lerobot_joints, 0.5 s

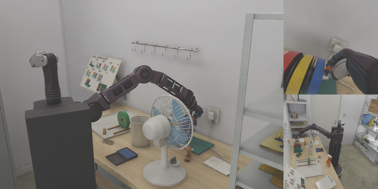R joints -5 123 -102 71 -110 -33 -54, 82 -757 175, 29 0 -96, 4 -100 2, 8, tips 13 27 105, 19 47 106, 5 47 106, -9 36 47, -18 35 43. Torso joints 712. Base. Camera -1123 76 783, 88 -37 -31, -39 -92 -1
{"j1.pos": -4.7, "j2.pos": 123.2, "j3.pos": -102.1, "j4.pos": 70.7, "j5.pos": -109.6, "j6.pos": -32.7, "j7.pos": -53.8, "grip.pos": 10, "thumb_x.pos": 12.7, "thumb_y.pos": 26.8, "thumb_z.pos": 104.6, "index_x.pos": 19.4, "index_y.pos": 47.0, "index_z.pos": 105.5, "middle_x.pos": 5.2, "middle_y.pos": 47.3, "middle_z.pos": 105.7, "ring_x.pos": -8.8, "ring_y.pos": 35.5, "ring_z.pos": 47.2, "little_x.pos": -18.4, "little_y.pos": 34.7, "little_z.pos": 42.8, "t1.pos": 712.4, "forward.pos": 0.0, "left.pos": 0.0, "turn_left.pos": 0.0}

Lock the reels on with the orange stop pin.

{"j1.pos": -2.3, "j2.pos": 121.0, "j3.pos": -101.7, "j4.pos": 71.2, "j5.pos": -107.5, "j6.pos": -29.8, "j7.pos": -58.0, "grip.pos": 0, "thumb_x.pos": 13.3, "thumb_y.pos": 39.4, "thumb_z.pos": 100.9, "index_x.pos": 18.0, "index_y.pos": 39.5, "index_z.pos": 102.7, "middle_x.pos": 4.7, "middle_y.pos": 40.7, "middle_z.pos": 102.3, "ring_x.pos": -9.0, "ring_y.pos": 35.7, "ring_z.pos": 47.0, "little_x.pos": -18.1, "little_y.pos": 34.7, "little_z.pos": 42.8, "t1.pos": 712.5, "forward.pos": 0.0, "left.pos": 0.0, "turn_left.pos": 0.0}
